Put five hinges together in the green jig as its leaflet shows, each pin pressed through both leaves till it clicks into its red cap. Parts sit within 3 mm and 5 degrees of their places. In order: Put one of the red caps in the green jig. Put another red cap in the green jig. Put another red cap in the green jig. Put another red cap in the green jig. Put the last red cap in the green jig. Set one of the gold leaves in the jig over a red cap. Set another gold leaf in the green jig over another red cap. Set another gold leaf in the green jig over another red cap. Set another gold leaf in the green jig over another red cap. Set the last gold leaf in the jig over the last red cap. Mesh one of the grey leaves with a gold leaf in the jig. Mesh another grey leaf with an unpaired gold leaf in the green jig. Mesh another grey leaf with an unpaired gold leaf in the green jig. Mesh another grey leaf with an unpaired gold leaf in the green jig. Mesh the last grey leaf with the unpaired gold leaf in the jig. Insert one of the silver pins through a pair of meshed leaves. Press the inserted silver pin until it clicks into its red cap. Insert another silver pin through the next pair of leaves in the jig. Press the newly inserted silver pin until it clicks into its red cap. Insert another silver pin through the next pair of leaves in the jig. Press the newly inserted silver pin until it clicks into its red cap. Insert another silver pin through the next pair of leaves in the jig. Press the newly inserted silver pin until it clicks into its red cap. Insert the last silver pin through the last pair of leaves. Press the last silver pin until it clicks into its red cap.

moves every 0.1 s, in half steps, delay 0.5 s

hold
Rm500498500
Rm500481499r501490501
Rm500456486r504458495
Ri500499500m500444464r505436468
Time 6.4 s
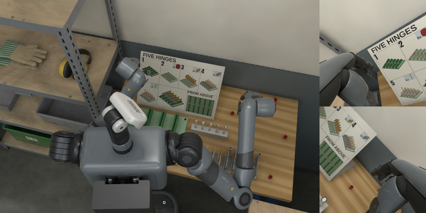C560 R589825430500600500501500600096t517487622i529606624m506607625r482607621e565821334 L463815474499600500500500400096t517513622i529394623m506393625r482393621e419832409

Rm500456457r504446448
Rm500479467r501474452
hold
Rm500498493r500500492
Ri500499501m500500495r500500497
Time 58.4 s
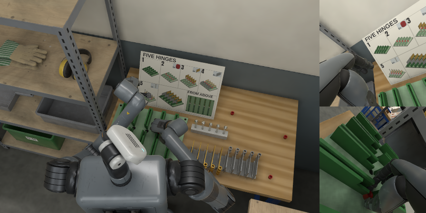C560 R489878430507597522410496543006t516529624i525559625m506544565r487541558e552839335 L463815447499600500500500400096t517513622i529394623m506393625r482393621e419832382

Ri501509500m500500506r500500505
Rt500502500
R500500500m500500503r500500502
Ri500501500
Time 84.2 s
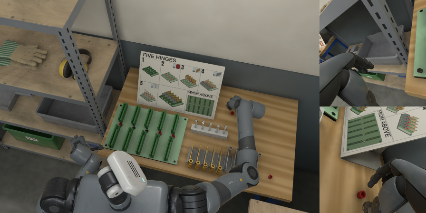C560 R586875457515597518436495577018t516522624i526569625m506544575r487540566e571810349 L399872405499600499546500411096t517513622i529394623m506393625r482393621e377836301

hold
hold
R500500500t501503500i500496500
Rt500505500i499494500
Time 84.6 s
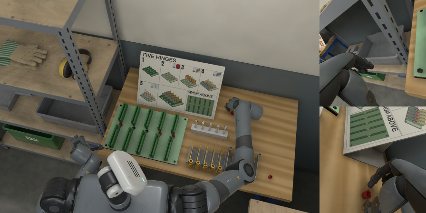C560 R585881458515597518436496577018t516522624i526569625m506544575r487540566e568811352 L399872405499600499546500411096t517513622i529394623m506393625r482393621e377836301

Ri499494500
Rt500505500i499493500
Rt500504500i499493500
Rt500504500i499493500
Rt500504500i499493499
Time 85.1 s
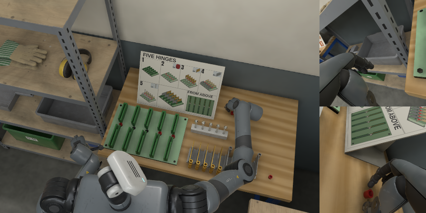C560 R585882458515597518436496577018t516522624i526569625m506544575r487540566e568812353 L399872405499600499546500411096t517513622i529394623m506393625r482393621e377836301

Rt501501500i500496499
Rt501505498i499493497m500500499r500500499
Rt501508498i499492497m500500497r500500497
Rt501509498
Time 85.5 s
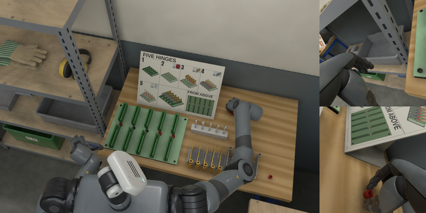C560 R585882458515597518436495577007t517528624i525561626m506544575r487540566e568812353 L399872405499600499546500411096t517513622i529394623m506393625r482393621e377836301

Rm500500497r500500497
Rm500500497r500500497
Rm500500497
Rm500500497r500500497
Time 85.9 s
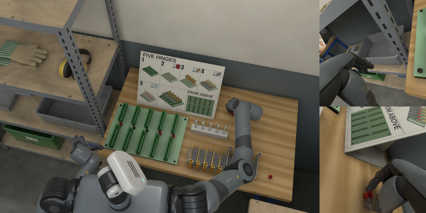C560 R585882458515597518436495577005t516529624i524558626m506544575r487540566e568812353 L399872405499600499546500411096t517513622i529394623m506393625r482393621e377836301

R500498500
R500490500m500500497r500501498
R498476499
R490460492500498500500
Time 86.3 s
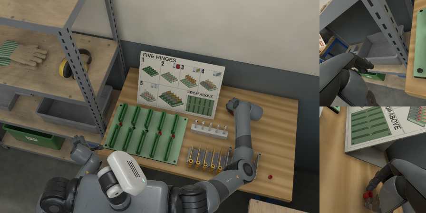C560 R585882458515597518437496577004t516530624i524557625m506544571r487540563e568812353 L399872405499600499546500411096t517513622i529394623m506393625r482393621e377836301

R480446484500496500500i499492497m500501499r500501499
R467430475500494500500
R451420465500490500500
R437424463500488500500
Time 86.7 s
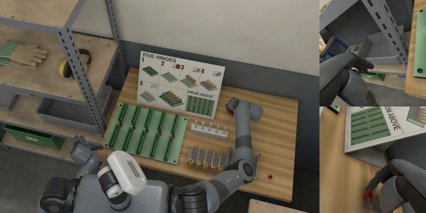C560 R585882458515597518436495577004t516530624i524558625m506544568r487540560e568812352 L399872405499600499546500411096t517513622i529394623m506393625r482393621e377836301

R424434469499490502500
R410456477499490502500
R399476483499488502500
R394488488499488502500
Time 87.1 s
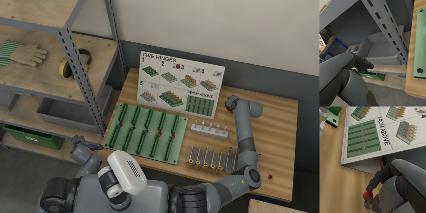C560 R581870455515597519434496575004t516530624i524557625m506544565r487542558e574810344 L399872405499600499546500411096t517513622i529394623m506393625r482393621e377836301

R392498491497490501500
R392502491500490500500t503508498
R392500491500490500500
R392500491499490502500
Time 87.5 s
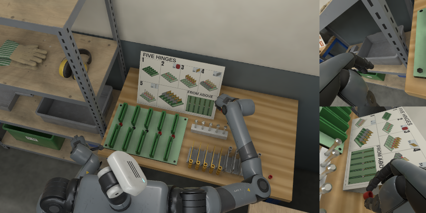C560 R565856448513597520429495570004t516530624i524557625m506545565r487542558e579808335 L399872405499600499546500411096t517513622i529394623m506393625r482393621e377836301

R391502493499490502500
R392508491500490500500
R395510490500490500500
R394514488500490500500
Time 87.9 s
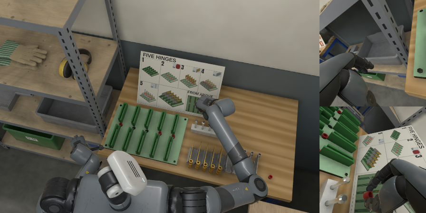C560 R541854446512597521423495564004t516530624i524557625m506545565r487542558e577811337 L399872405499600499546500411096t517513622i529394623m506393625r482393621e377836301

R394516488502490501500
R396520486502490501500
R397524485499490502500
R399530485499490502500
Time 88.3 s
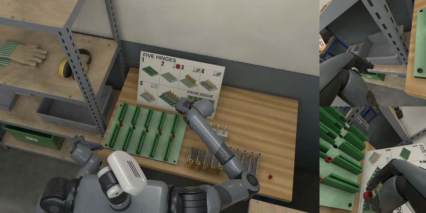C560 R517855444510597521419495558004t516530624i524557625m506545565r487542558e571816342 L399872405499600499546500411096t517513622i529394623m506393625r482393621e377836301

R401534484500490500500
R406534484502492501500
R418532486502492501500
R440526488500494500500
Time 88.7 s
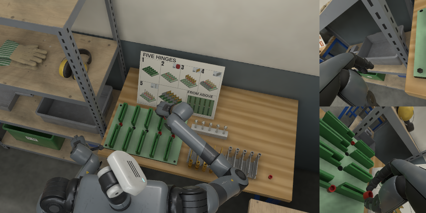C560 R493858441508597522415495552004t516530624i524557625m506545565r487542558e562822348 L399872405499600499546500411096t517513622i529394623m506393625r482393621e377836301

R464516493500496500500
R484506496
hold
hold
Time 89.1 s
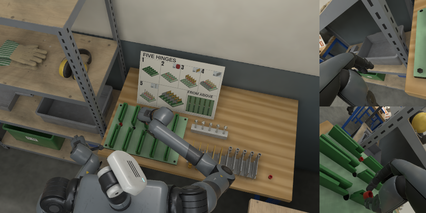C560 R471865438506597522411495546004t516530624i524557625m506545565r487542558e551827353 L399872405499600499546500411096t517513622i529394623m506393625r482393621e377836301

R500500500
hold
R494506504
R489514507499500497500
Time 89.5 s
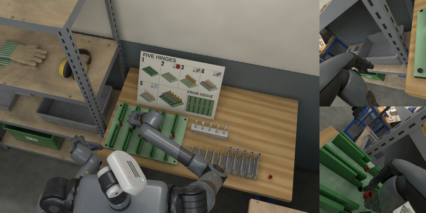C560 R462869436506597523410495542004t516530624i524557625m506545565r487542558e545829354 L399872405499600499546500411096t517513622i529394623m506393625r482393621e377836301

R484520509
R482522508499500497500
R483522506
R485518505
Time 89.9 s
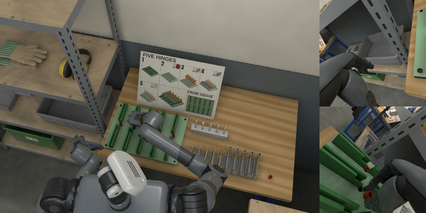C560 R462869436505597523410495543004t516530624i524557625m506545565r487542558e545829354 L399872405499600499546500411096t517513622i529394623m506393625r482393621e377836301

R488516504
R489514502
R493510502
R495506502
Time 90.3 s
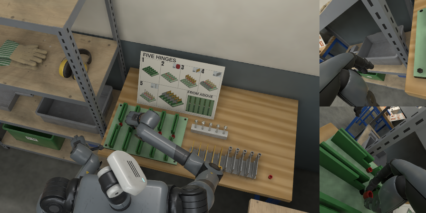C560 R458874438507597522409497542004t516530624i524557625m506545565r487542558e541829356 L399872405499600499546500411096t517513622i529394623m506393625r482393621e377836301

R496506500
R496506500
hold
R500502500
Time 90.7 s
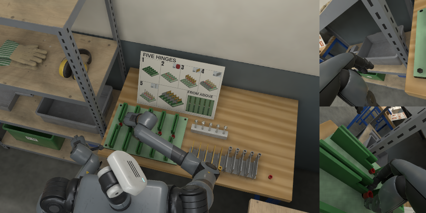C560 R456877439507597522410497542004t516530624i524557625m506545565r487542558e538830357 L399872405499600499546500411096t517513622i529394623m506393625r482393621e377836301

R500504500
hold
Ri499493498
hold
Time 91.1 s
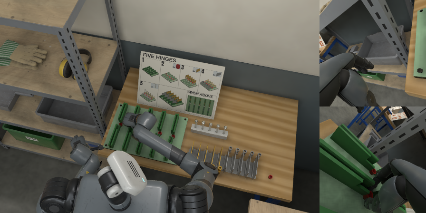C560 R455878439507597522409497542005t516530624i524557625m506545565r487542558e537830357 L399872405499600499546500411096t517513622i529394623m506393625r482393621e377836301

hold
Rt501504499i499497499
R500502500t500501500i500500499
Rt500499500i500501500
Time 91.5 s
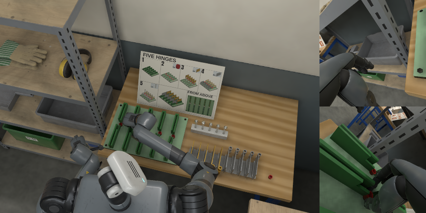C560 R455878439507597522410497542005t516530624i524557625m506545565r487542558e537830357 L399872405499600499546500411096t517513622i529394623m506393625r482393621e377836301

Rt500499500i500502500
Rt500498500i500503500
Rt500498500i500504500
Rt501492499i501513500m500499504r500499503
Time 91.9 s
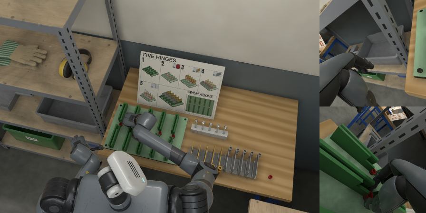C560 R455878439507597522410497542005t516529624i524557625m506545565r487542558e537830357 L399872405499600499546500411096t517513622i529394623m506393625r482393621e377836301

Rt501494499i501515500m500500506r500499505
Rt501497500i502515500m500499507r500499506
Rt500501500i501510500m500500505r500499505
Rm500500504
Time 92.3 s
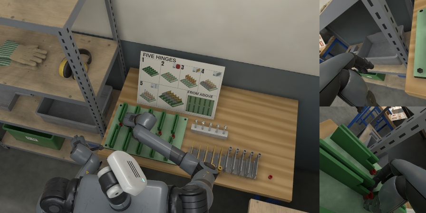C560 R455879439507597522410497542008t516527624i525558624m506545565r487542558e537830358 L399872405499600499546500411096t517513622i529394623m506393625r482393621e377836301

R500498500r500500502
Ri500500501
Ri499496501r500500501
Ri499494500
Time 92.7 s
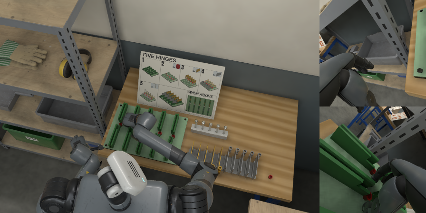C560 R455879439507597522409497542021t517521623i526573624m506544572r487541564e537830357 L399872405499600499546500411096t517513622i529394623m506393625r482393621e377836301

Ri499494500
hold
hold
hold
hold
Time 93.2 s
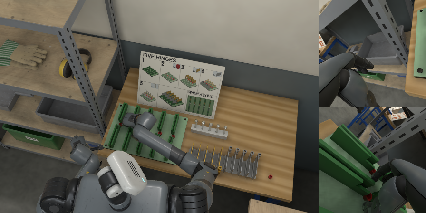C560 R455878439507597522410497542021t517523623i526576625m506544575r487540566e537830358 L399872405499600499546500411096t517513622i529394623m506393625r482393621e377836301

R500490500
R502476501
R502456501
R507442498
R528446494500502500500
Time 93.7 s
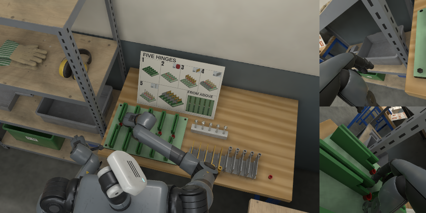C560 R455878439507597522410497542018t516523623i526570625m506544575r487540567e537830358 L399872405499600499546500411096t517513622i529394623m506393625r482393621e377836301

R555458491500504500500
R578472485500504500500
R594478482500504500500
R601478481498506499500
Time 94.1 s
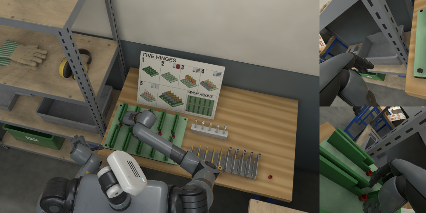C560 R455873439507597522410497543018t516523623i526569625m506544575r487540567e538829358 L399872405499600499546500411096t517513622i529394623m506393625r482393621e377836301

R601480481498506499500
R601482481500506500500
R600482478500508500500
R600484474498510499500
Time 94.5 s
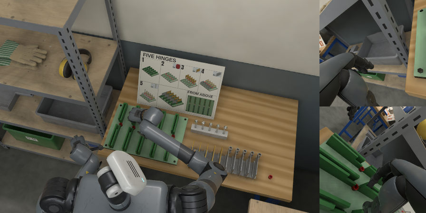C560 R466864437508597522410497544018t516523623i526569625m506544575r487540567e547827355 L399872405499600499546500411096t517513622i529394623m506393625r482393621e377836301

R599486471498510499500
R598488467500512500500
R595490463500514500500
R594494461498516499500
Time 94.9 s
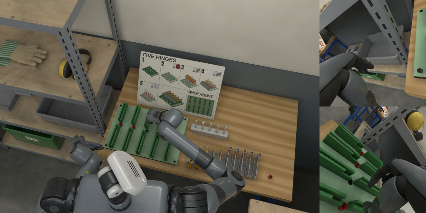C560 R488859433508597522413496548018t516523623i526569625m506544575r487540567e562824345 L399872405499600499546500411096t517513622i529394623m506393625r482393621e377836301

R593496458498518499500
R592498454500520500500
R591498451501520498500
R589500450501520498500e512462417
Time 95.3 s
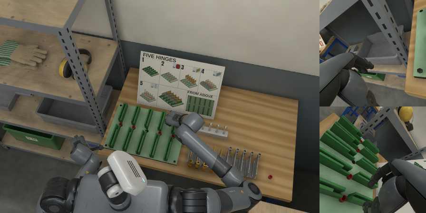C560 R510856427510597521417496555018t516523623i526569625m506544575r487540567e575817330 L399872405499600499546500411096t517513622i529394623m506393625r482393621e377836301

R589500452500522500500
R587500452498522499500
R587502452498522499500
R589502450500522500500
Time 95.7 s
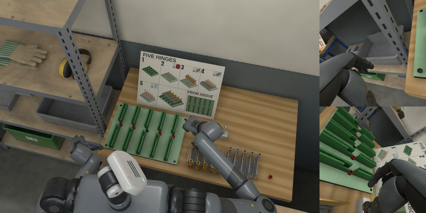C560 R531855417512597520425496566018t516523623i526569625m506544575r487540567e583808313 L399872405499600499546500411096t517513622i529394623m506393625r482393621e377836301

R591500451500522500500
R591500451498522499500
R591502451498522499500
R589502452501522498500
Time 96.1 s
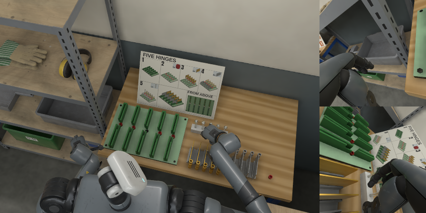C560 R551854406516597518437496578018t516523623i526569625m506544575r487540567e584800295 L399872405499600499546500411096t517513622i529394623m506393625r482393621e377836301

R589500452501522498500
R589500450500522500500
R592502449498522499500
R591508451498522499500
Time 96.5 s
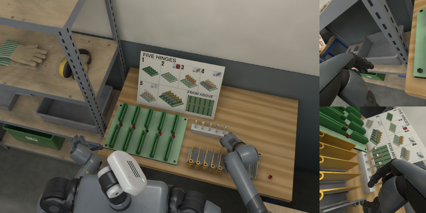C560 R572854395518597515451496587018t516523623i526569625m506544575r487540567e581794281 L399872405499600499546500411096t517513622i529394623m506393625r482393621e377836301

R588516454500526500500
R579536459500530500500
R569554464500534500500
R550568474501534498500
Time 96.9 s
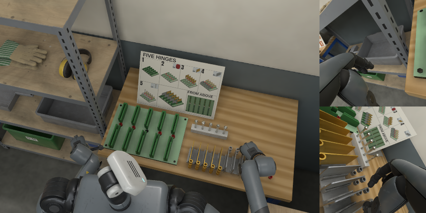C560 R592855384520597512466495594018t516523623i526569625m506544575r487540567e576793271 L399872405499600499546500411096t517513622i529394623m506393625r482393621e377836301

R534572485501530498500
R517556496501520498500
R504536500501512498500
R500518500
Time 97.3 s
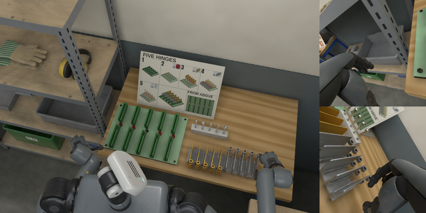C560 R611859373522597507485496599018t516523623i526569625m506544575r487540567e572795267 L399872405499600499546500411096t517513622i529394623m506393625r482393621e377836301

R498504499500502500500
R497500501
hold
hold
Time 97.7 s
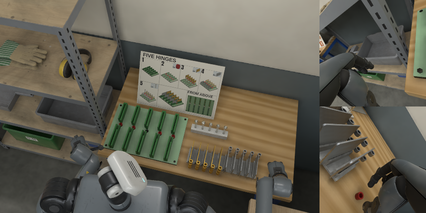C560 R619873369523597503507495600018t516523623i526569625m506544575r487540567e568805268 L399872405499600499546500411096t517513622i529394623m506393625r482393621e377836301

R501504503
R504512506
R503522508
R504526506500502500500
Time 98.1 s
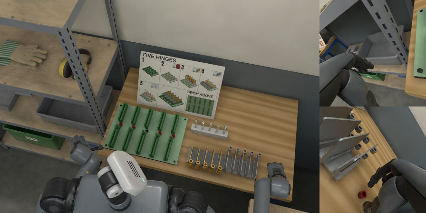C560 R619875369523597502509495599018t516523623i526569625m506544575r487540567e567807268 L399872405499600499546500411096t517513622i529394623m506393625r482393621e377836301

R503524503
R500516500
R500508500
hold
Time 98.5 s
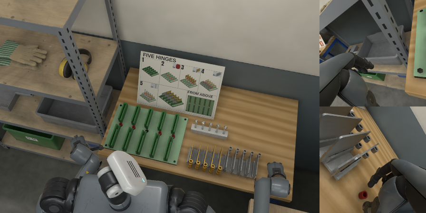C560 R620877370523597502509495599018t516523623i526569625m506544575r487540567e567808269 L399872405499600499546500411096t517513622i529394623m506393625r482393621e377836301

hold
Rt501501500i500497500
Rt500504500i499495500
Ri499495500
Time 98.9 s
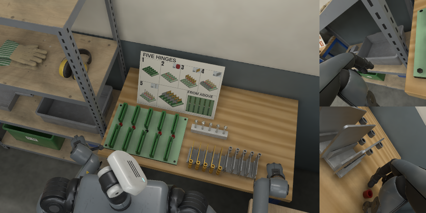C560 R620882371523597502510496599018t516523623i526569625m506544575r487540567e567811271 L399872405499600499546500411096t517513622i529394623m506393625r482393621e377836301

Rt500504500i500495500
Rt500504500i499494500
Ri499494500
Rt500503500i499494500
Rt500504500i499494499
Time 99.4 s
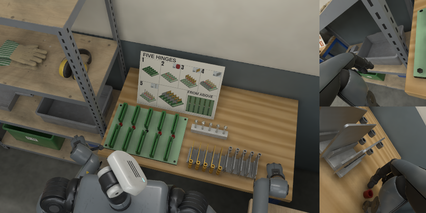C560 R620882371523597502510495599016t517524623i525567625m506544575r487540567e567811271 L399872405499600499546500411096t517513622i529394623m506393625r482393621e377836301

Rt501500500i500497499
Rt501504499i500495498m500500499r500500499
Rt501506498i499494497m500500497r500500497
Rt501508498i500493498
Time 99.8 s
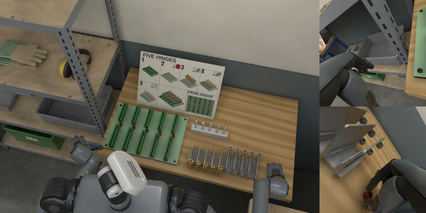C560 R620882371523597502510495599007t517529623i525560625m506544575r487540567e567811271 L399872405499600499546500411096t517513622i529394623m506393625r482393621e377836301

Rm500500497r500500497
Rm500500497r500500497
Rm500500497r500500497
R500498500
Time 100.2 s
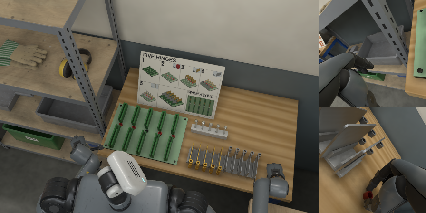C560 R620882371523597502510495599006t517529623i524557625m506544574r487540566e567811271 L399872405499600499546500411096t517513622i529394623m506393625r482393621e377836301

R500488500m500500497r500500497
R498474499
R498450499
R497430503500498500500m500500498r500501499
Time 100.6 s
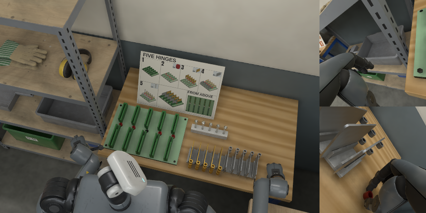C560 R620882371523597502510495599005t516530623i524557625m506544570r487540562e567811271 L399872405499600499546500411096t517513622i529394623m506393625r482393621e377836301

R484420520500494500500
R469420537500488500500
R454434555500482500500
R440448567500480500500
